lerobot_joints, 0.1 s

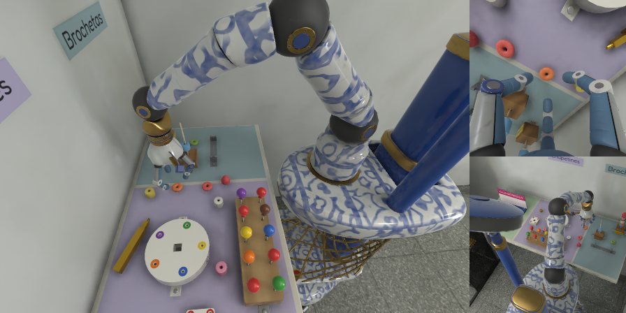R joints -22 37 -27 94 20 53 -16, 556 16 62, 0 0 -100, 100 5 0, 55, tips 0 -35 146, 31 18 147, -31 18 146. Torso joints 520. Base. Camera 398 449 576, -5 -70 -71, -100 6 0
{"j1.pos": -21.6, "j2.pos": 37.2, "j3.pos": -27.5, "j4.pos": 94.3, "j5.pos": 20.4, "j6.pos": 53.4, "j7.pos": -16.3, "grip.pos": 39, "thumb_x.pos": 0.0, "thumb_y.pos": -35.3, "thumb_z.pos": 146.1, "index_x.pos": 31.3, "index_y.pos": 17.8, "index_z.pos": 146.5, "middle_x.pos": -31.0, "middle_y.pos": 17.9, "middle_z.pos": 146.5, "t1.pos": 519.7, "forward.pos": 0.0, "left.pos": 0.0, "turn_left.pos": 0.0}

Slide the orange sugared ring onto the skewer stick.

{"j1.pos": -21.5, "j2.pos": 37.4, "j3.pos": -27.3, "j4.pos": 94.4, "j5.pos": 20.5, "j6.pos": 53.0, "j7.pos": -16.4, "grip.pos": 39, "thumb_x.pos": 0.0, "thumb_y.pos": -35.1, "thumb_z.pos": 146.1, "index_x.pos": 31.1, "index_y.pos": 17.8, "index_z.pos": 146.5, "middle_x.pos": -30.8, "middle_y.pos": 17.8, "middle_z.pos": 146.4, "t1.pos": 519.7, "forward.pos": 0.2, "left.pos": 0.1, "turn_left.pos": 0.0}
